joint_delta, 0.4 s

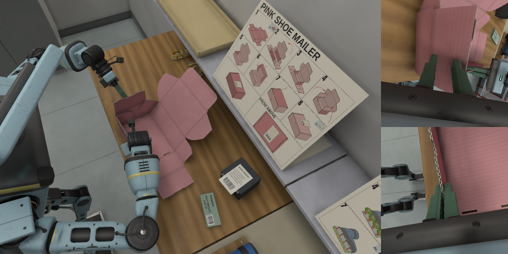R joints 103 28 -79 107 90 -74 -20, 445 -2 897, -9 43 -90, 99 11 -5, 3. L joints 78 63 -40 119 93 -69 53, 491 219 976, 29 -61 -74, 0 -77 64, 25. Torso joints 393. Base. Camera 422 -605 1905, 24 50 -84, 90 -43 0

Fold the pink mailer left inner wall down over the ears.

R501499499498502497500498 L420467519420575585386536 B500500500
